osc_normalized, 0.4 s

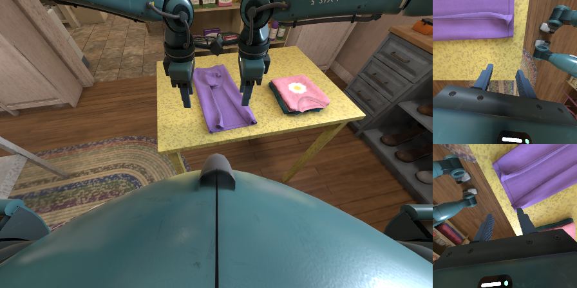R 487 -82 967, 0 0 -100, 100 0 0, 50. L 487 85 959, -1 1 -100, -100 1 1, 50. Base. Head 0 56. Camera 100 0 1281, 56 0 -83, 0 -100 0

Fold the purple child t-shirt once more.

[0.000, 0.000, 0.000, 0.000, 0.000, 0.000, 0.09, 0.000, 0.000, 0.000, 0.000, 0.000, 0.000, 0.10, 0.040, -0.352, 0.118, 0.000, 0.000]
